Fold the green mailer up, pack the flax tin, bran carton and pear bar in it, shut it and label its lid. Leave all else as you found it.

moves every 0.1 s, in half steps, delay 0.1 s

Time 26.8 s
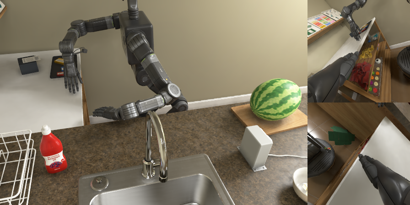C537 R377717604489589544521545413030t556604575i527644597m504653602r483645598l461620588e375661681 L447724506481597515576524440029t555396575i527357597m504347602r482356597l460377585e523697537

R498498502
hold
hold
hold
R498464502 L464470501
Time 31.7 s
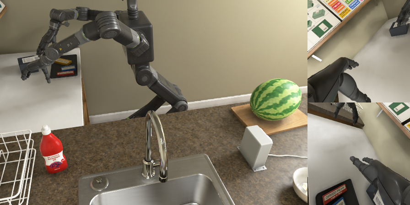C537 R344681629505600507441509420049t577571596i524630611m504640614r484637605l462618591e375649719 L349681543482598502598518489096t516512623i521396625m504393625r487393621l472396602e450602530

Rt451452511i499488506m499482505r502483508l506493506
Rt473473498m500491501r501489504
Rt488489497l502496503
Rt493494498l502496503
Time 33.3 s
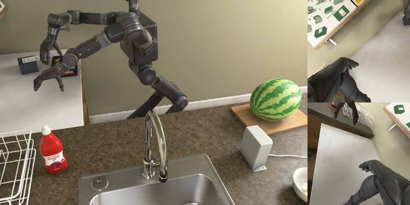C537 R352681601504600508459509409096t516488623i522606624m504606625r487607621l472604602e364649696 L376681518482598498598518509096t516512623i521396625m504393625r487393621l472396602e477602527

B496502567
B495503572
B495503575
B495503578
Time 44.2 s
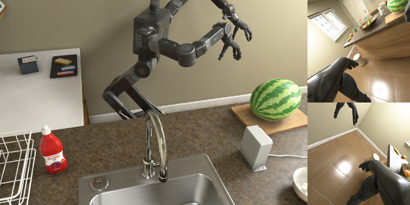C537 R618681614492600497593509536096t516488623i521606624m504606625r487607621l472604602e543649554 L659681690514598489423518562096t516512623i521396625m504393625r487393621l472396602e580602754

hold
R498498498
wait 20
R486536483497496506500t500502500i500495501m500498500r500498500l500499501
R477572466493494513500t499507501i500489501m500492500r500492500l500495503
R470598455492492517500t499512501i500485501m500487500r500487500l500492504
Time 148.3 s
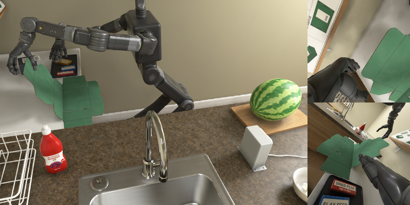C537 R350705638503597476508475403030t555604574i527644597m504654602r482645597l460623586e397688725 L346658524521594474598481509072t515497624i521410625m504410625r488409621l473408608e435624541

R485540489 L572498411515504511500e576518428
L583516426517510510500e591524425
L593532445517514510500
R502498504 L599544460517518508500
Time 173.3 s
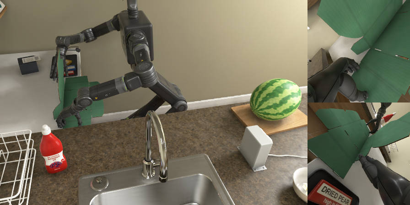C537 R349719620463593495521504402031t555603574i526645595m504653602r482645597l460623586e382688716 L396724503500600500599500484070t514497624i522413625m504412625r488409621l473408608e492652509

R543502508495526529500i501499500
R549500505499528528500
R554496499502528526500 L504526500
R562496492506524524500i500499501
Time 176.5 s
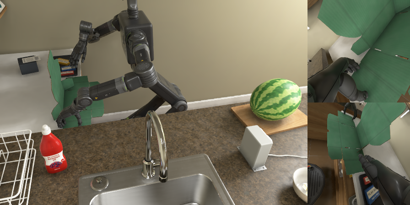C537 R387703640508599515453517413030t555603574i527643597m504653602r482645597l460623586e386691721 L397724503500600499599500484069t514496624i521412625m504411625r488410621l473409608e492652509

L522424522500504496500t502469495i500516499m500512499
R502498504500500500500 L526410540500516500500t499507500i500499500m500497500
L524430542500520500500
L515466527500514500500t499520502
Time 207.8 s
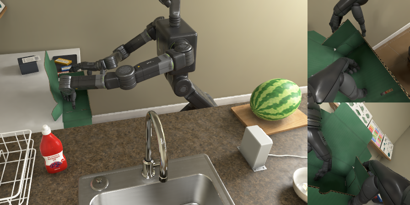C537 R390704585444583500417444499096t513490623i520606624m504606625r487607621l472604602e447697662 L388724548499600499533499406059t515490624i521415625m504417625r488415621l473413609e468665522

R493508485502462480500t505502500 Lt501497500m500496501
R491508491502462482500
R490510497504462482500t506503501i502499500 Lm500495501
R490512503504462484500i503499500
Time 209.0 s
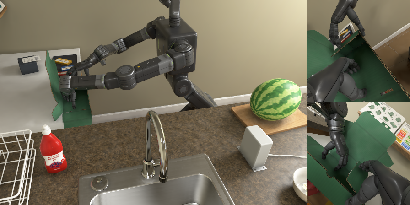C537 R388707583468593482418464456096t520489623i522603624m504606625r487607621l472604602e444691677 L387724548499600499533499406060t515490624i521415625m504416625r488415621l473413609e468665522

Rt492504500i500492502 Lm500495501
Rt492504501i499492502
Ri499492502 Li500506500
Rt492505501i499493502
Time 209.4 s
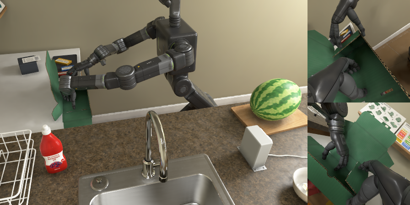C537 R389707583468593482418464456096t517489622i522599626m504606625r487607621l472604602e444691677 L387724548499600499533499406060t515490625i521415626m504415626r488415621l473413609e468665523

Ri499492501
Ri499494501 Lt502499500m499497501
Rt494505500
Ri500497500 Li500506499
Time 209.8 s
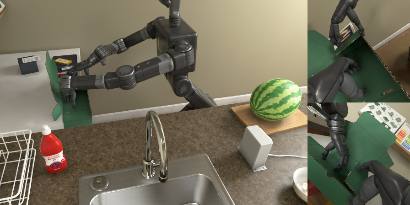C537 R389707583468593482418464456096t515488622i521595627m504606625r487607621l472604602e444691677 L387724548499600499533499406060t515490625i521416626m504415625r488415621l473413609e468665523

Ri500497501 Lt502499500
Ri500498500
Rt495503500i500497501 Li500502500m500498501
Rt496503500i500498500 Li500501500
Ri500497501 Lt502500500i499500500
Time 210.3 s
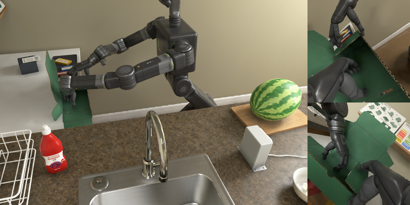C537 R388707583468593482418464456096t514490622i521596627m504606625r487607621l472604602e444691677 L387724548499600499533499406058t515490624i521420625m503414625r488415621l473413609e468665523

Ri500498500 Li500499500m501499501
Li500498500
Rt497503500i500499500
Ri500497501 Li499497501
R496502502 Li499496501m501500501
Ri500498500
Rt497503501i500499500 Li499495500
Ri501500500 Lt502501500i499495500m501501501
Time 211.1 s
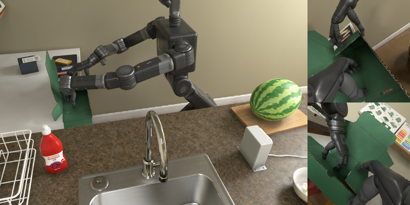C537 R389707583468593482418464456096t515490622i521596627m504606625r487607621l472604602e444691677 L387724548499600499533499406058t515490624i521419625m504414625r488415621l473413609e468665523

Ri500498501 Li499494500
Ri500499500 Lm501502501
Lt502502500i500493500
Ri500501499 Lt502502501
Rt498503500i500499500 Lm501503501
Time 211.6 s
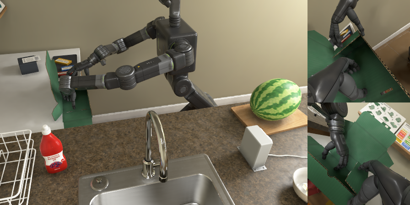C537 R388707583468593482418464456096t515489622i521597626m504606625r487607621l472604602e444691677 L387724548499600499533499406060t515490624i520417625m504414625r488415621l473413609e468665523

Ri500498501 Lt501502501
R498500502504500496500t499508503i500494501m500495500r500495500l500497502 Li500501500
R506494501508500483500t499507502i500491499m500489500r500490500l500493504
R510488501515500472500m500488500r500488500l500491504 Li500502500
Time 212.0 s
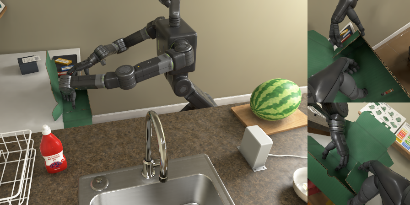C537 R389707583469593483418464455096t516490623i521597626m504605625r487605622l472603603e444691677 L387724549499600498533499406062t515491625i521412625m504416625r488415621l473413609e468664523

R504486498519498466500t499502500i500491499m500488500r500488500l500491504 Lt501500500i500503500m500501501
R497488494521494464500t500499500i500494500m500488500r500488500l500492503e472448460 Li500503501
R491488493523492464500i500493500m500489500r500490500l500491502
R491488493523488466500i500494500m500495500r500495500 Lt500499500i500504501
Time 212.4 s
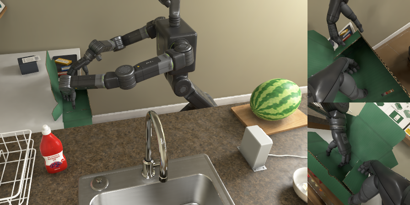C537 R390705584489599493413487452079t515495624i521589625m504590625r487589622l472592608e439684671 L387724549499600498533499406062t516492625i521413625m504416625r488415621l473413609e468664523

R491492493521484468500t500501500i500499500m500499500r500497500l500496500
R491492495519480470500t500515502i500493501m500498500 Lt500499500i501505500
R490494497516472478500t501531500i500486499m500494499 Li501506500
R490498499511466487500t502543496i500478497m500489498 Lt500498500m500500501
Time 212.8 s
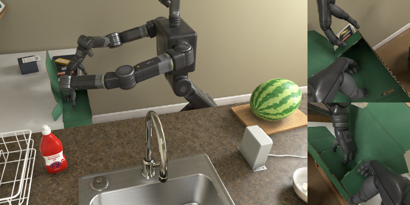C537 R389703583511599507419513443071t515498625i521584625m504584625r488583622l472585609e436674662 L387724549499600499533499406062t515492625i521413626m504416625r488415621l473413609e468665523

R490500503506462495500t502535492i500481496m500489498 Li500507500
R490502505502460498500t499494499i500505501m500498501r500493500l500495500
R491504507500458500500t498476503i500517503m500508503r500499500l500499500 Lm499500501
R490504505500458500500t499475503i500518502m500512503r500502500l500501500 Lt500497500i501508499
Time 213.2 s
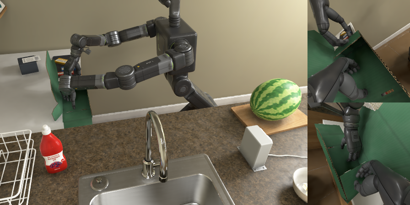C537 R387703584514598516436521426017t516537621i521565623m504573623r488581621l472583609e435671658 L387724549499600499533499406062t515492624i521414626m504416625r488415621l473413609e468665523

R490504501500458500500i500513501m500511502
R490504499500458500500i500509500m500509501 Lm500499501
R492506501500458500500m499508501 Lt500497500i500502500
R492508503500458500500t500499500i501504500
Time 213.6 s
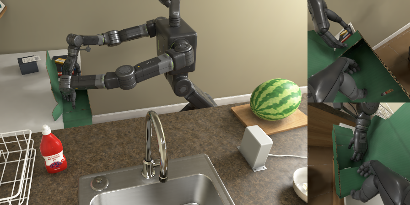C537 R385703585509598519460521411055t515512624i521583625m504581625r487583621l472584609e435669656 L387724549499600499533499406058t515491624i522420625m504415625r488415621l473413609e468665523

R492508503500458500500i501502500 Li499499500
R492510503500458500500m500506501 Li499499501
R494510503502458500500i501499500 Li499498501
R494510503502456500500m500505501 Li499497501
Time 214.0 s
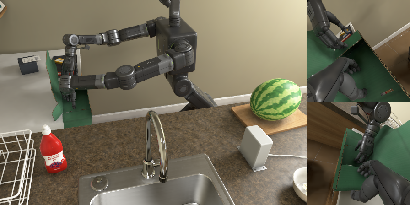C537 R383703586502598519487519403058t515511624i521586625m503583625r487583621l472584609e435667653 L387724548499600499533499406058t515491624i521420625m504415625r488415621l473413609e468665522

R494510503504456500500i501497501 Lt501497500i499496500
R494512503504462500500i501496501 Li499495500m501501501
Rm501504501
Ri500496500m501502500 Li499495500m501502501
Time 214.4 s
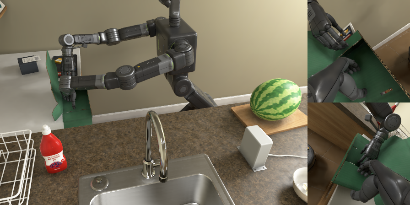C537 R381703586497598519514519403059t515511624i521585626m503585626r487583621l472584609e435662646 L387724548499600499533499406058t515490624i521419625m504414625r488415621l473413609e468665522

R500502502502498500500m501501500 Lt500499501
Ri499500499m501500500 Li500495501m500503502
Rm500499500
Rt500502500i500498500r500498500l500498500 Lm500503501
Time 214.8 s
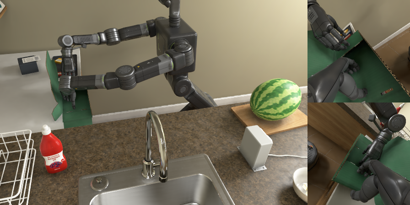C537 R381705586496598520518520404058t515511624i521582625m504586626r487583621l472584609e435662645 L387724548499600499533499406060t515490625i520415625m504415625r488415621l473413609e468664522

R498506502496496498500t500505500i500495500m500495500r500495500l500494500
R498510502488490497500
R496516504482486496500t500505500i500495500m500495500r500495500l501494500
R497518506479486494500t500504500i500495500m500495500r500495500l501494500 Li501498499
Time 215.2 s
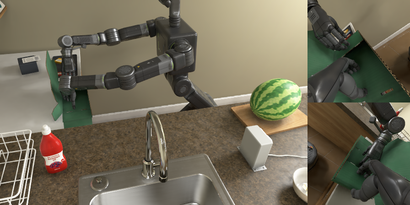C537 R381706586496599514522515404050t515515624i521577625m504583625r488578621l472579609e435663645 L387724548499600499533499406060t515490625i520415626m504415626r488415621l473413609e468664522

R497524508475490492500t500504500m500495500r500495500l500494500
R497532512469494491500t500499500i500495500m500495500r500495500l500495500 Lt499499499m500503500
R495542515469500491500m500495500r500495500l500495500 Li500501500
R495538513475500492500i500495500m500495500r500495500l500495500 Li500502500
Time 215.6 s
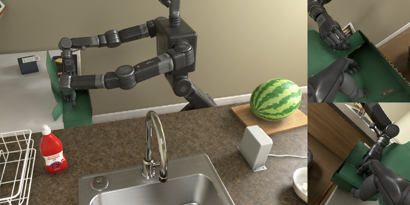C537 R381710587501600496529496404043t515517624i521574625m504577625r488572621l472571609e436667648 L387724549499600498533499406062t515491624i521414625m504416625r488415621l473413609e468664523

R495532511i500501500m500495500r500495500l500495500 Li500502500m500503501
R497528508500500500500t500508499i500497499m500499499r500499500l500502500 Li500503500
R498522504508500503500r500499500l500503500
R498518504515502505500t500508500i500496500m500500499l500502500
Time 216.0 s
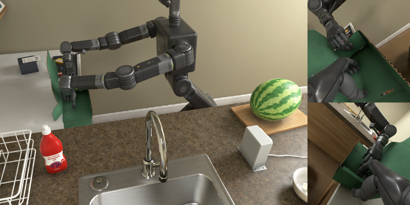C537 R380716588503599489529488405036t515520624i521571625m504572625r488568621l472569609e436671650 L387724549499600499533499406062t515492624i521414625m504416625r488415621l473413609e468665523

R498514504516502504500t500504500i500497500m500499500r500499500l500499500 Lt499497501i500504501
R498508504515500505500t500503500i500496500m500498501l500498500 Lt499496501
R499506506510500503500t500503500i500496500m500497501l500497500
R497504506t500503500i500496500m500497500l500497500 Li500505500m500502501
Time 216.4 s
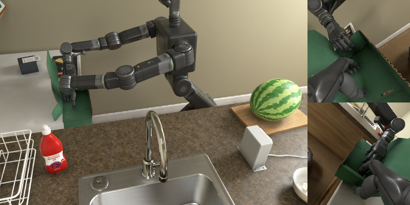C537 R380718589500600498529498404029t515526624i521568625m504571625r488568621l472568609e436670649 L387724549499600499533499406061t515491624i521414626m504416625r488415621l473413609e468665523

R497502508t500505499i500495499m500497499l500497500
R497500508t500506499i500494499m500496499r500499500l500497500
R499498506t500506499i500493499 Li500505500
R499494506t500505499i500492499m500497500 Lt500496500i500505500
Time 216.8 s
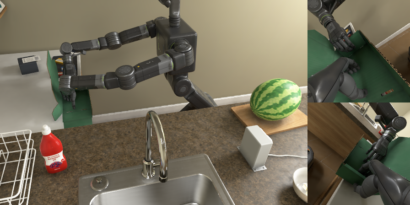C537 R380718590500600499528499404021t516532623i521567625m504568625r487567621l472564609e436670649 L387724549499600499533499406061t515491625i521415626m504416625r488415621l473413609e468664523

R499492506t500506498i500491498m500496499r500498500l500498500 Li500505500m500502501
R498490504t501507498i500489497m500494499
R498490504t501507498i499488497l500498500 Lt499496500
R498488504t501508498i499487497m500494499r500497499
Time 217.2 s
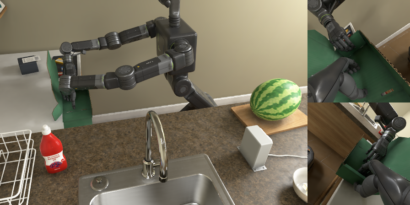C537 R380718590500600499528499404018t516534622i521566626m504567625r487567622l472563609e436670649 L387724549499600499533499406060t515491625i521416625m504416625r488415621l473413609e468664523

Rt501510497i499487497m500493498l501498500 Lt499495500
Rt501511496i500486496r500497499l501498500
Rt501513496i500485496m501492498l500497500
Rt501514495l500498500
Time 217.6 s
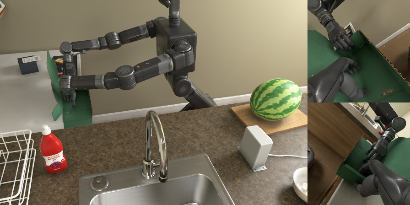C537 R380718591500600500528500404014t516535622i521564626m503565625r487565621l472561609e436670650 L387724549499600499533499406060t515491625i521416625m504416625r488415621l473413609e468664522

Rt502515495i499485495m501492497
Rt502516494i499485495l501498499
Rt502517494i499484495m500492497r500499500 Lm500501501
Rt502517493r500499500
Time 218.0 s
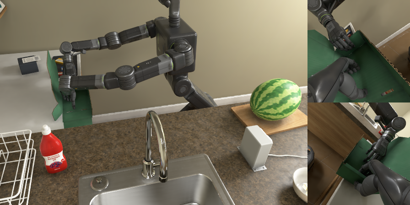C537 R380718591500600500528500404008t516538622i521560625m504561624r487563621l472560609e436670650 L387724549499600499533499406060t515491625i521416625m504416625r488415621l473413609e468664522

Rt502517493i500487495m500495499r500499500
Rt502519492i500485494m500494498r500498500
Rt502520491 Lt499494500
Rt502522490i498484494m500493498r500498500 Lt499494499
Rt503523489i498483493r500498500
Rt503524489m500492497
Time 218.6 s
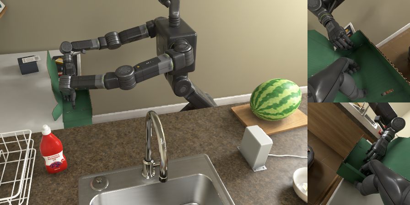C537 R379717591500600499528499404004t516539622i521558625m504559625r487560621l473559609e436670650 L387724549499600499533499406059t515490624i521416625m504416625r488415621l473413609e468664522

Rt503526488i499482493r500498499
Rt503527486i499481492m501491496r501497499
Rt504529486i499480492m501490496
R500494498t502518493i499488496m500494498r500499500 Li499503500
R502498498t500503499i498498499m499499500r499500500 Lt500497501m499500501
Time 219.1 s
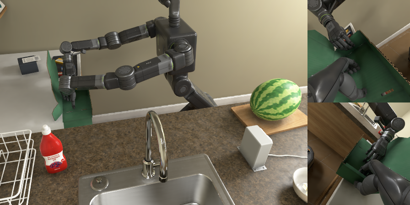C537 R379717591500600499528499404004t516539623i521557626m504558625r488559621l473559609e436670650 L387724549499600500533500406058t515489624i521416625m504416625r488415621l473413609e468665522

R502502500t500499500i500501500m500501500r499501500l500501500
R500502500i500502500m500502500r500502500l500502500 Lt500498501
R500488500t500499499i500502499m500503499r500503500l500503500
R502454500t500498499i500502499m500503499r500504500l500503500
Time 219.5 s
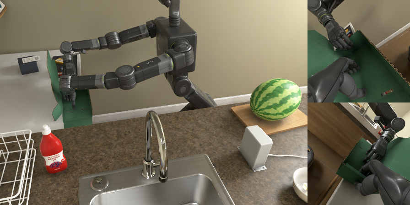C537 R379717591500600499528499404009t516536623i520560626m504560625r487560621l473560609e436670650 L387724549499600499533499406058t514489624i520416625m503416625r488415621l473413609e468664522

R505428508t500493500i500507500m500506500r500507500l500507500e491478527 Lt501499500m501500500
R513426527t500492501r500505501e489490551 Li501503499
R518448538r500502501l500505500 Lt501500500i501503500m501500501
R515482527
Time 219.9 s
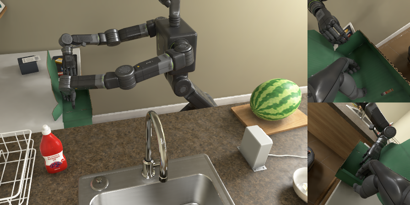C537 R381705594500600499528500404022t515529623i520566626m504566625r487567621l473567609e434667655 L387724549500600499533499406057t514488624i521416625m504415625r488415621l473413609e468664523

R507506509t500499501i501500500 Lt501501500m500500501
R502520500 Li500501500
R500518498
R500516500 Lt501502500
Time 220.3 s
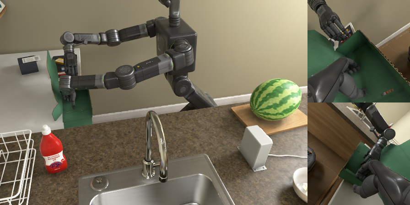C537 R382705596500600499528499404024t515527624i521566625m504566625r487566622l473569609e434670660 L387724549499600499533499406058t515489624i521417625m504416625r488415621l473413609e468665523

Lt501502501
Lt502503501i500501501
hold
Ri500502501
Ri500503501 Lt502504500
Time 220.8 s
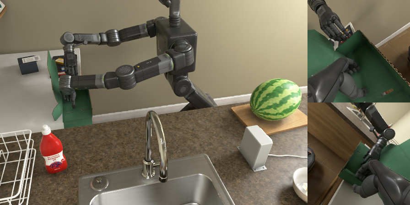C537 R382705596500600498528498404023t515528625i521565625m504566625r487566622l473569609e434670660 L387724549499600499533499406057t514489625i521417625m504416625r488415621l473413609e468664523

Li501500500
Lt502505500
R500514500t500498500i500505501m500501500r500502500l499501501 L507526493i500499500
R496502484t500497500i500507501m500503500r500503500l499503501 L507516493t502506500
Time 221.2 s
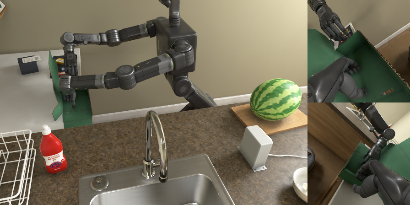C537 R382705596500600498528498404023t515528625i521565625m504566625r487566622l473569609e434670660 L387724549499600499533499406057t514489624i521417625m504416625r488415621l473413609e468665523

R493490465i500508501r500503500 L507500493
R492500463i500509501l500502500 L510470495t502504500
R498520480i500500499 L512432497t499498500m501500501
R506540497i500497499 L512402499
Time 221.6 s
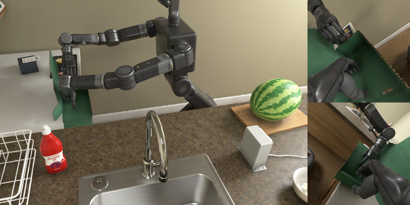C537 R380705591501600499528499404031t515525625i521573626m503569625r487570622l472572610e434667654 L388723548501600498533498406064t516494624i521416625m504415626r488415621l473413609e468664521

R506546503i500497500 L514398501t499497500m500500499
R504546504 L520416482500494500500
R502548502i500499500 L526434453502488500500e529466451
R502534500 L533458429502482500500
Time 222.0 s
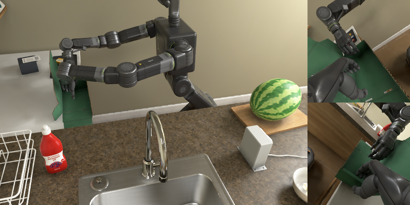C537 R381713591500600499528499404030t515525625i521570626m503569625r487570622l472572610e435671653 L390705547500600497534497406061t515491624i521416625m504415625r488415621l473413609e471655514

L538476416502478500500
L540490412502476500500
L538494414504476500500
L527496441502484500500
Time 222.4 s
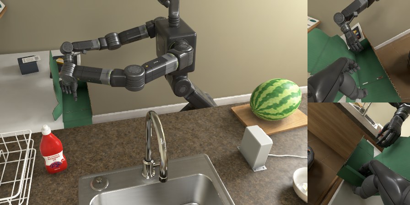C537 R381718590500600500528499404029t515525625i521569625m503569625r487570622l472572610e436672653 L396699531500600499547499412061t516491624i521416625m504415625r488415621l473413609e482653501

L514498475
L504498500
L500498504500500500500
hold
